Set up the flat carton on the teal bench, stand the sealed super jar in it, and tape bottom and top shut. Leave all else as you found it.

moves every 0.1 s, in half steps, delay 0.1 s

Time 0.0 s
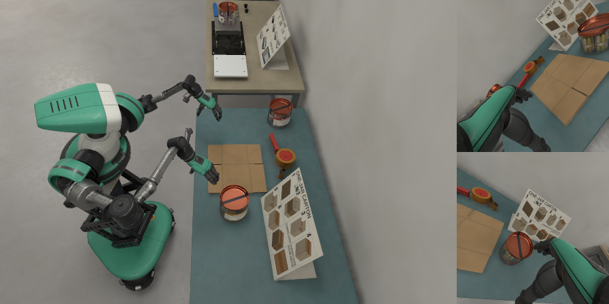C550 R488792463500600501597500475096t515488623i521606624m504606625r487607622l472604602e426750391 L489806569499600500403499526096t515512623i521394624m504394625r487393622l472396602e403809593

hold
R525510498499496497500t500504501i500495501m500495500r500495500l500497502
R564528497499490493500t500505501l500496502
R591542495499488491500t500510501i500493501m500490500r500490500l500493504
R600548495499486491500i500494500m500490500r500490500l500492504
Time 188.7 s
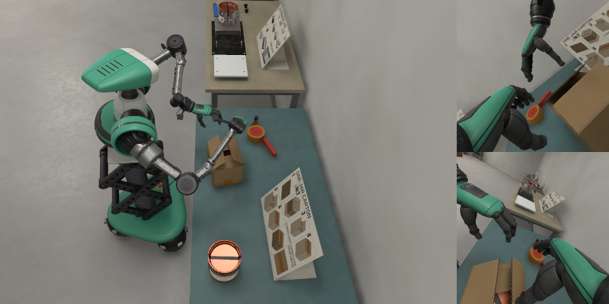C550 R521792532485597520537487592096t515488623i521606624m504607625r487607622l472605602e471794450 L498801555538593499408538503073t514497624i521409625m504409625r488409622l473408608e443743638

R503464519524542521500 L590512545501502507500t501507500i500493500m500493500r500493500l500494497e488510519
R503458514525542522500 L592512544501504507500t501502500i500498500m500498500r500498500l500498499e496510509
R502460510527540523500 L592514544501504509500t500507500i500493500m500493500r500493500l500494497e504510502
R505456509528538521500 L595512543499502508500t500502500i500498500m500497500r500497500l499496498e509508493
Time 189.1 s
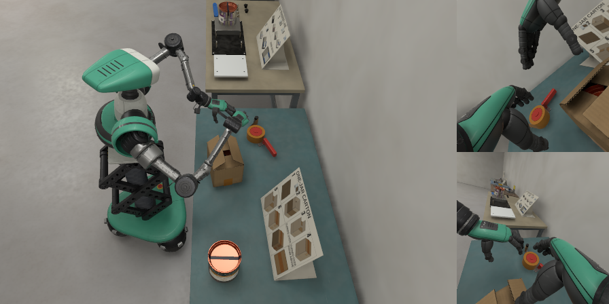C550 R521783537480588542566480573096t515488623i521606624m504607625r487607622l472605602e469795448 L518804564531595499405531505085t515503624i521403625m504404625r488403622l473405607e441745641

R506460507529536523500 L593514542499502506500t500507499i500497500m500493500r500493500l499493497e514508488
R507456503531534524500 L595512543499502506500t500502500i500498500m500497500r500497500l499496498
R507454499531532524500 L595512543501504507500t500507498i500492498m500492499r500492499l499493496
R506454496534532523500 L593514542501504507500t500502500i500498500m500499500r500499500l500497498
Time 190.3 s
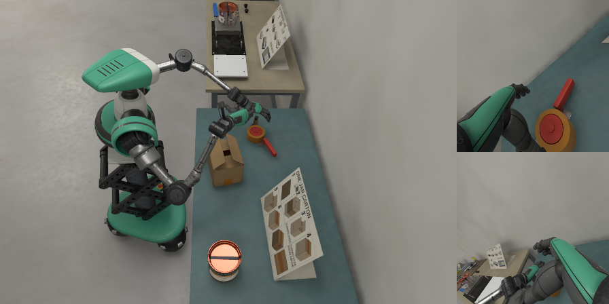C550 R527751533499522598600501501096t515488623i521606624m504607625r487607622l472605602e460804445 L558831583519598498402519510096t516529614i521379614m504377615r487378611l472383592e454761626

R501456461543520521500 Lm500499499
R502456460545518521500
R502458455546516520500
R499464456542514518500
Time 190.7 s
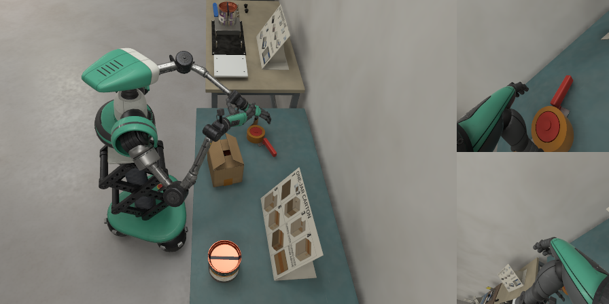C550 R528739523514486598597520489096t515488623i521606624m504607625r487607622l472605602e457810448 L558832583519598498402519510096t515531612i521377612m504375613r487376610l471380589e454761626

R499478471526510511500
R499490491
R500498500503500499500
hold
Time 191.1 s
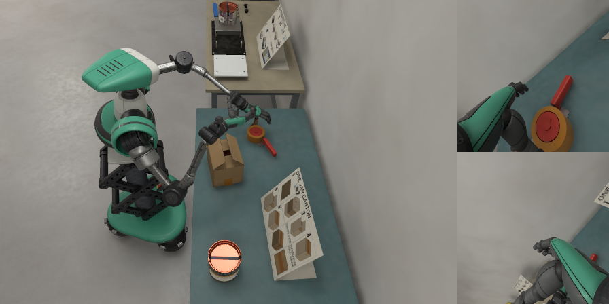C550 R528736519519475595596526487096t515488623i521606624m504607625r487607622l472605602e456812450 L558832583519598498402519510096t515531612i521377612m504375613r487376610l471380589e454761626

R500500500500500500500
hold
hold
hold
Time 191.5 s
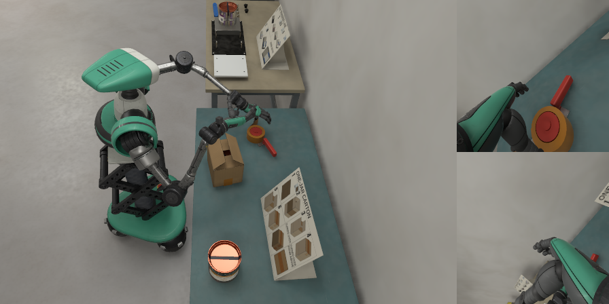C550 R528736519519475595596526487096t515488623i521606624m504607625r487607622l472605602e456813450 L558832583519598498402519510096t515531612i521377612m504375613r487376610l471380589e454761626

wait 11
L499526502t500499500m500501500
L499554502r500501501l500501501
L499568502t500497503i500501501m500502501
L500564504t500499501m500501501
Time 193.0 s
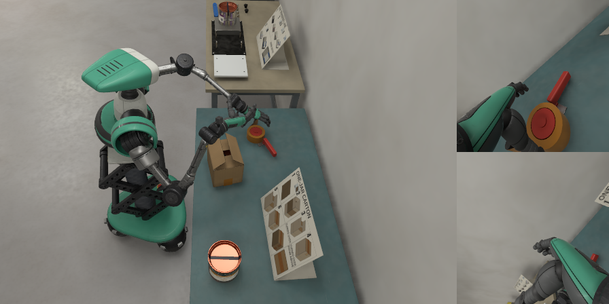C550 R528736519519475595596526487096t515488623i521606624m504607625r487607622l472605602e456813450 L558841584519598498402519510096t515529613i521377612m504376614r487376610l471381590e455767625

L498556504t500498501i500502501e503528488
L499546502t500501499i500500501
L500534500
L499528502
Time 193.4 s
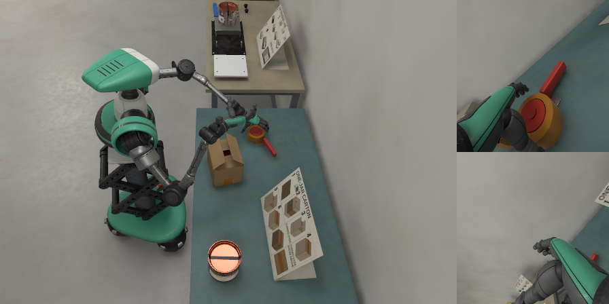C550 R528736519519475595596526487096t515488623i521606624m504607625r487607622l472605602e456813450 L558851584519598498402519510096t515529613i521377614m504377614r487377611l471381590e456773622

L500516500
hold
hold
Li500500499
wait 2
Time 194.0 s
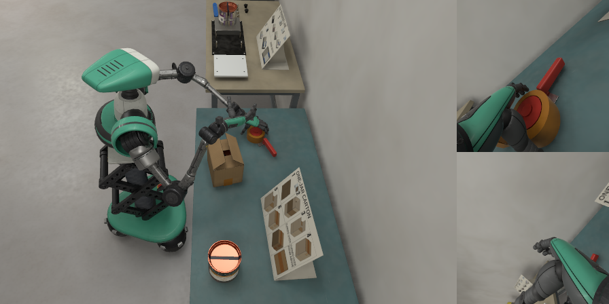C550 R528736519519475595596526487096t515488623i521606624m504607625r487607622l472605602e456813450 L558853584519598498402519510096t515529613i521377613m504377614r487377611l471381590e456774622

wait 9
Lt500495503i500505504m500505504r500504504l501504504
hold
Li500505504m500505504r500505504l501504504
Li500506503m500505503r500507504l500505504
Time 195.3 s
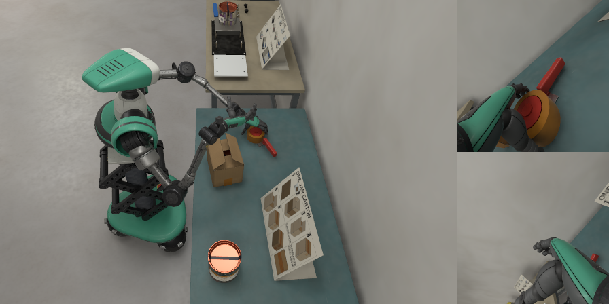C550 R528736519519475595596526487096t515488623i521606624m504607625r487607622l472605602e456813450 L558853584519598498402519510096t515525616i521382617m504382618r487381614l472385594e456774622

Li500506504m500505504r500507504l500505504
Lt500499501i500501500m500505503r500506503l500505504
Lt500497502m500505503r500505503l500505504
Lt500496502m500506503r500504503
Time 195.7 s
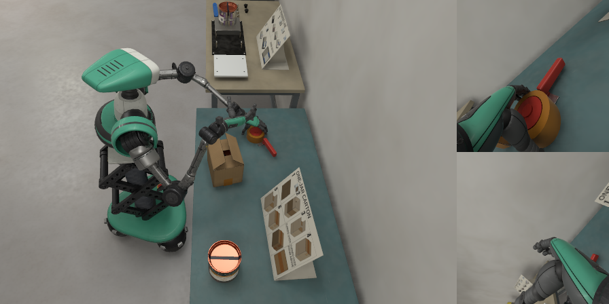C550 R528736519519475595596526487096t515488623i521606624m504607625r487607622l472605602e456813450 L558853584519598498402519510096t515522618i521383617m504388623r488389619l472392600e456774622

Lt500495502m500501500r500504503l500506504
Lt500496502i500499499r500505502l500506504
Lr500507501
Lt501497503i500498500r500503500l500503502
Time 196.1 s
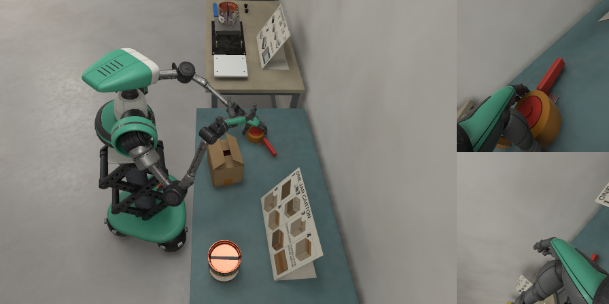C550 R528736519519475595596526487096t515488623i521606624m504607625r487607622l472605602e456813450 L558853584519598498402519510096t515518620i521383617m504388622r487394621l472398603e456774622

Lt501496503i500498499r500499500l500503502
Lt500495503r500498500l500503502
Lt500497501i500502501r500496499l500499500
Lt500486504i500508504m500503501l500493496
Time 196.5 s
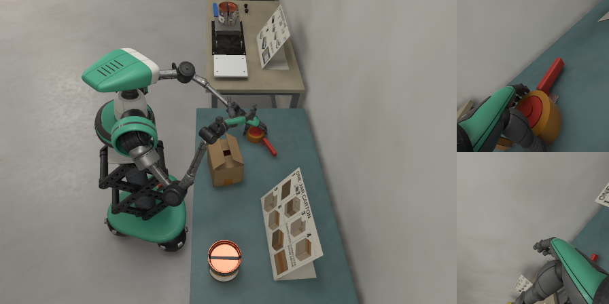C550 R528736519519475595596526487096t515488623i521606624m504607625r487607622l472605602e456813450 L558853584519598498402519510096t515514622i521381616m504388622r487392621l472401605e456774622

Lt500474505i500513506m500507502r500499499
Lt501465504i499516506m500510502r500502500
Li499516505m500512501r500505501
Lt500473502i499518506m500514502
hold
Lr501504501
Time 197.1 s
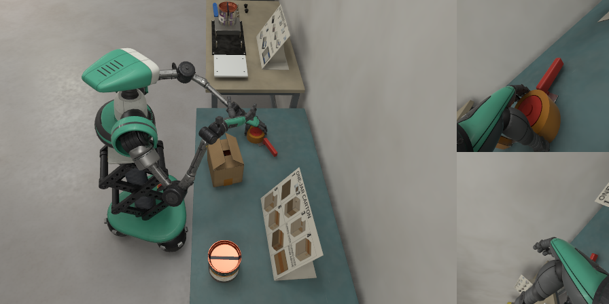C550 R528736519519475595596526487096t515488623i521606624m504607625r487607622l472605602e456813450 L558853584519598498402519510096t516506625i521385618m503388623r487392620l472394601e456774622

hold
hold
hold
hold
hold
hold
hold
Lt499473502m501513502
hold
hold
hold
hold
hold
hold
hold
Lt498474502i498516505m501513502r501504501
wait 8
Lt498474502r502505502
hold
hold
hold
hold
hold
L497474501
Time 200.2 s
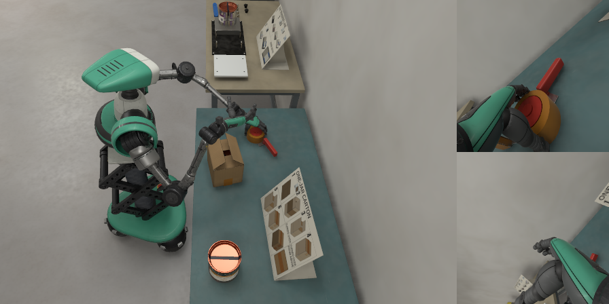C550 R528736519519475595596526487096t515488623i521606624m504607625r487607622l472605602e456813450 L558853584519598498402520510096t515506624i521385619m504389623r487393621l472394601e456774622

L497444501
L503410499r501501500e496444520
L501390498e494434519
R496498498 L498382499e489434521
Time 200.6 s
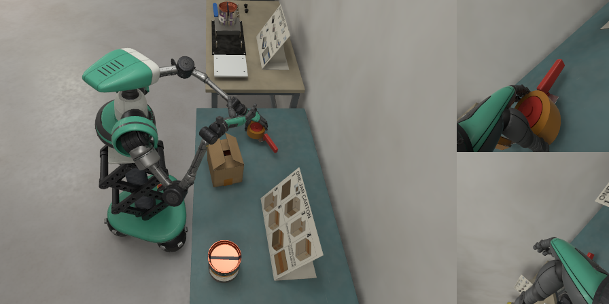C550 R528736519519475595596526487096t515488623i521606624m504607625r487607622l472605602e456813450 L558835584519598498402519510096t514507624i521386619m504390623r487392621l472394601e455765626

L498384499i498514504r501506502e488440517
L497390497e488444512
L497394497e487448510
L492404492500498496500t501473503r501501500
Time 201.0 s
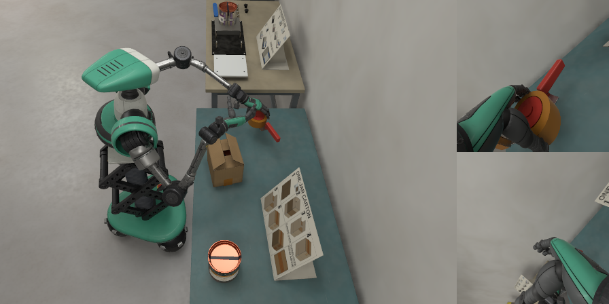C550 R528736519519475595596526487096t515488623i521606624m504607625r487607622l472605602e456813450 L557815584519598498402519510096t514507624i521387619m504390623r487393621l472394601e452752629

L488414488498496490500
L480424485495492481500
L476434481492488473500r501505502
L472446475492486468500
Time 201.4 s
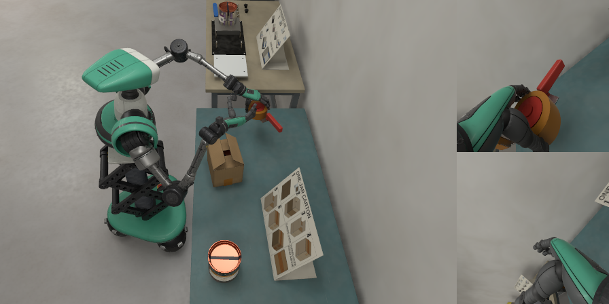C550 R528736519519475595596526487096t515488623i521606624m504607625r487607622l472605602e456813450 L554799581532595497405532503096t514507624i521387619m504390623r487393621l472394601e448746634

L471452472491484466500e486496518
L470456470491484466500t501473503i497513504r501501500
L470456470491486466500
L470460470493486466500
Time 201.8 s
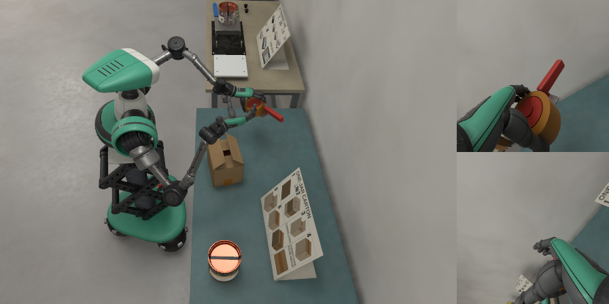C550 R528736519519475595596526487096t515488623i521606624m504607625r487607622l472605602e456813450 L549789575556583496417555490096t515507624i521387619m504390623r487393621l472394601e445747637

L470460470493484466500
L470464470491484466500r501503501
L470464470491484466500e517512481
L470468470493484466500e520508474
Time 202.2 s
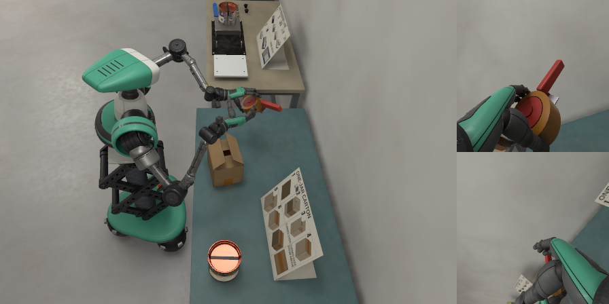C550 R528736519519475595596526487096t515488623i521606624m504607625r487607622l472605602e456813450 L543780568575566499436573477096t515508624i521387619m503390623r487393621l472394601e447750635

L470470468493484465500e525510467
L472474469493484466500e527514462
L474476469493484466500e529518458
L474474469493484466500e529516453
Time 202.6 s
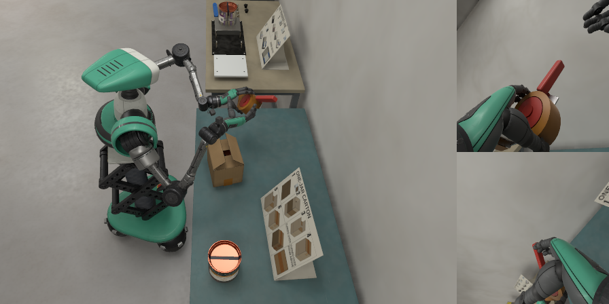C550 R528736519519475595596526487096t515488623i521606624m504607625r487607622l472605602e456812450 L538773562589545505460585466096t515508624i521387619m503390623r487393621l472394601e453753628

L472482469493484466500e529518447
L474478469493484465500
L474480469493484465500e524528443
L475484467493484466500e522550449
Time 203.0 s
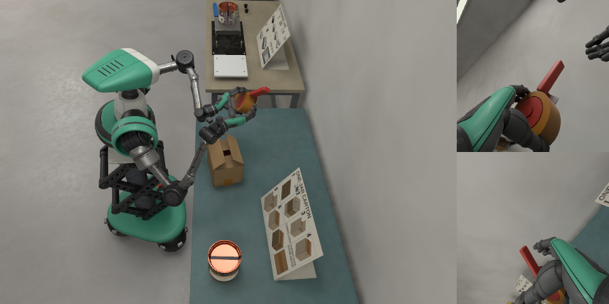C550 R528736519519475595596526487096t515488623i521606624m504607625r487607622l472605602e456812450 L532768556597521514487590458096t515508624i520387619m503390623r487393621l472394601e458758617

L475484467493484466500e518564449
L477484468491484466500e509594454
L477478468492486464500e499610452
L474482469493484465500e490604446
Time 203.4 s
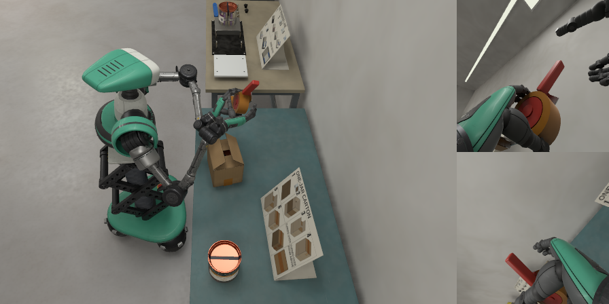C550 R528736519519475595596526487096t515488623i521606624m504607625r487607622l472605602e456813450 L527764549597498525514586452096t514508624i520387619m503390623r487393621l472394601e460776606

L475482472493486466500t502473503i498511504m502512502r501502500e489578443
L484488482496492479500e492542464
L494494493499498491500
hold
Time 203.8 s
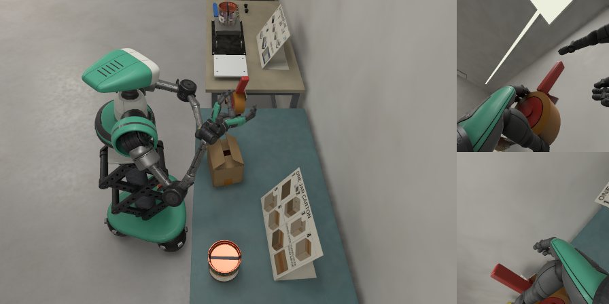C550 R528736519519475595596526487096t515488623i521606624m504607625r487607622l472605602e456812450 L523761546594485532530581450096t515507624i520387619m503390623r487393621l472394601e459787598

hold
hold
L498498499
hold
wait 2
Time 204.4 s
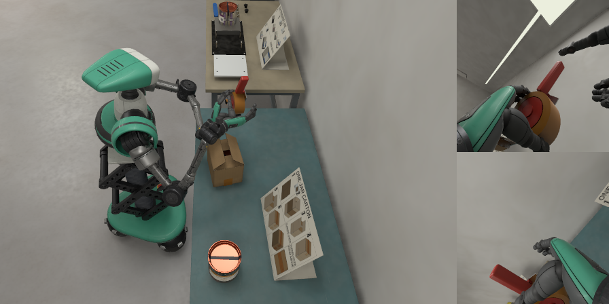C550 R528736519519475595596526487096t515488623i521606624m504607625r487607622l472605602e456813450 L523762546594484531530581450096t515507624i520387619m503390623r487393621l472394601e459787598

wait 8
R508460521498498504500
R518422540496496505500
R521410552496496505500
R521424559496496505500 Lt501473503i499511503r500503501
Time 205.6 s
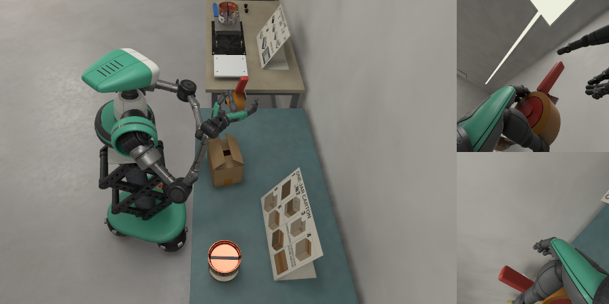C550 R531725524518477596595528489096t515488623i521606624m504607625r487607622l472605602e468801454 L523761545594484531530581450096t515507624i520387619m503390623r487393621l472394601e459787598

R518446571
R514468580
R511480581
R512482575
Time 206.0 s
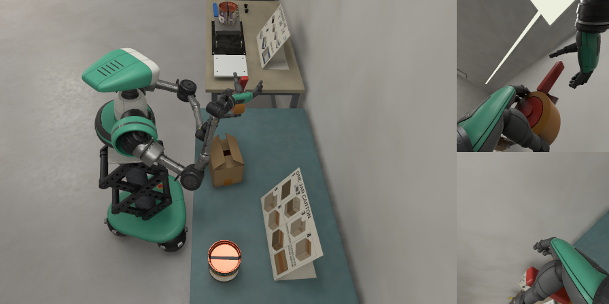C550 R534716540516479596595529490096t515488623i521606624m504607625r487607622l472605602e478792465 L523762546594484531530581450096t515507624i520387619m503390623r486393621l472394601e459787598

R508486558
R504490541
R503492529
R502492527
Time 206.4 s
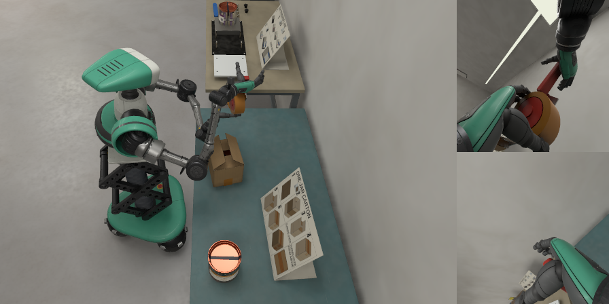C550 R536713551517479596595529490096t515488623i521606624m504607625r487607622l472605602e481789472 L523762546594485532530581450096t514508624i520387619m503390623r486393621l472394601e459787598

R501496518
hold
R499500502 L499496497503500499500
L499496497
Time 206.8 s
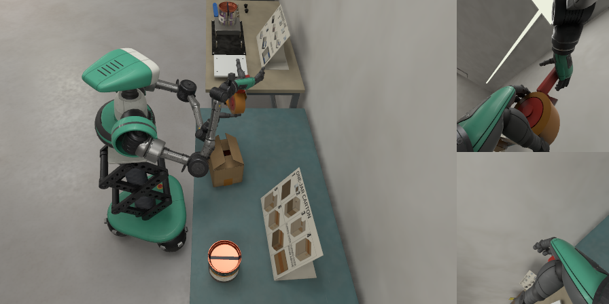C550 R537712554517479596595529490096t515488623i521606624m504607625r487607622l472605602e482788474 L523762546594485532530581450096t515507624i520387619m502390623r486393621l472394601e459787598

hold
hold
Rt502503501i500501500 Li499509503m504512502r502503501
Rt527519503i501510496m500506500r500502499
Rt554549492i503522488m500520496r499511496l498503498
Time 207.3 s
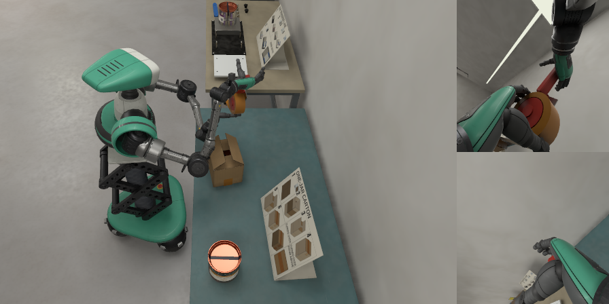C550 R537712554517479596595530490096t517489623i521607624m504607625r487607622l472605602e482788474 L523762546593485532531581450096t515507624i520387619m503390623r486393621l472394601e459787598

Rt556576473i504528481m500530489r497521490l495505496
Rt524588455i504526479m500536480r496530482l492512490
Rt489571459i503516486m500526482l490517484 Lt500474503r502506502
Ri502509491
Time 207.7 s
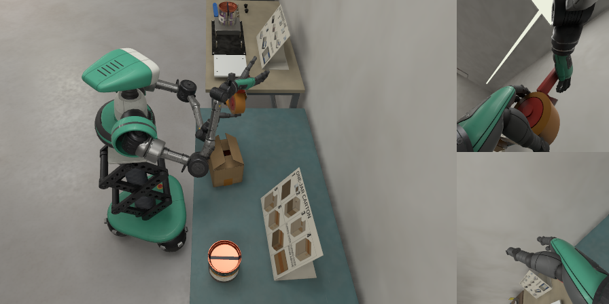C550 R537712554517479596595529490049t578576591i525636606m504644610r484633608l466611598e482788474 L523761546593484532531581450096t515507624i520387619m503390623r486393621l472394601e459787598

Rt490512492i501502498l495510489 Lr502504501
Rt496499503i499467517m500486511r500495504l498504495
Rt497487513i496420508m501430522r501461518l501487510
Rt489477521i494407470m501394489r505412502l509442517
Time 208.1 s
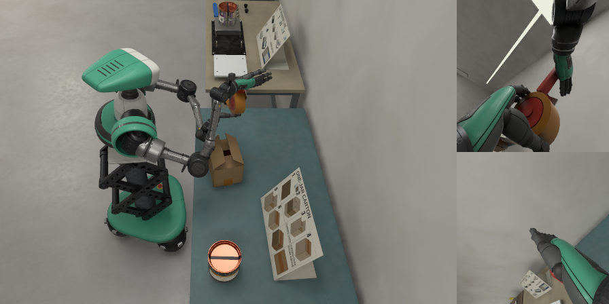C550 R537712554517479596595529490018t561599578i526620615m504643611r483636606l460622586e482788474 L523761546593484532531581450096t515507624i520387619m503390624r486393621l472394601e459787598

Rt478469522i496440444m501412451r507407458l517418489
Rt478478514m501458441r505441442l514435458
Rt484488505l512473453
Rt492498499i500501496l504499474
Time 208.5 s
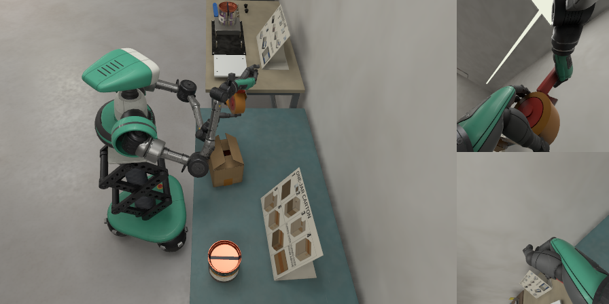C550 R537712554517479596595529490000t538569602i521541567m505540570r490536569l477537570e482789474 L523761546593484532531581450096t515507624i520387619m503390624r486393621l472394601e459787598

Rt497498498i500501498m500500496r500500496l501501490
Rt499497500i500501498r500500496l500502491 L499498502t499484503i499505502m502508501r501502501
Rt499495502r500501496 Lt500497500i500501500m500501500r500501500
Rt498496502m500501499r500501495l500502490 Lt500501500i500499499m500499499r500499500l500499499
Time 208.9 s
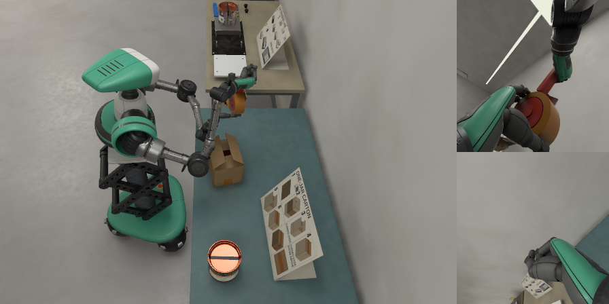C550 R537712555517479596595530490000t534566601i521542564m506540564r490536563l477535562e482788474 L523762546593484532531581450096t514508624i520387619m503390623r486393621l472394601e459787598

Rr500501495l501503490 Li500498499m500498499r500498499l500498499
Rt499499500i499500499r500502494l501504489 Lt501500500i500497498m500497498r500497499l500496497
Rl501504488 Lt501499501i500497498r500497498l500497498
Rr500503494 Lt501504498i500492494m500493496r500492495l501496497
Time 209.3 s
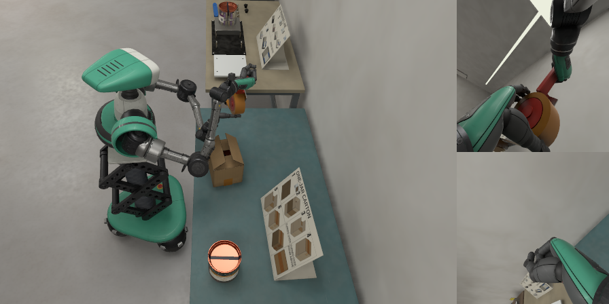C550 R537712555517478596595530490000t533563602i520542563m506540564r490536561l477535560e482789474 L523762546593484532531581451096t514514622i520384617m503387622r486390620l472392600e459787598

Rl501505488 Lt501513492i500487490m501490492r501488492l500492493
Rt500500501m499501500r500504494 Lt502520486m501490492r501486490l498488489
Rt501501501i501501500 Lt500521482i501493495m501491492
Rr500504494 Lt500508492m500495496r500494495
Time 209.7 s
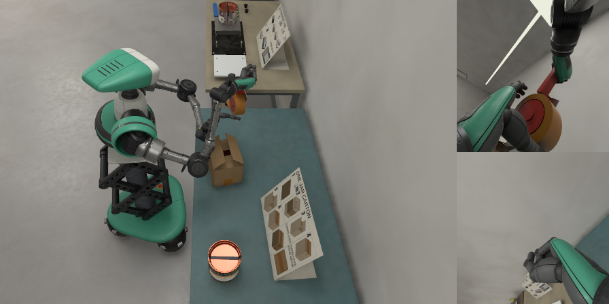C550 R537713554517478596595529490000t534563603i520542563m505540564r490536561l477535560e481789474 L523761546594484532531581451096t515536607i521371607m504374612r487375609l472383592e459787598

Rt500502499m500501499r500505493l501504488 Lt499499500m500498499l499496496
Rt500503499
Rt500503498r500505493l502504487 Ll499496496
Rr500506493 Lt500499501i500502502l499496496
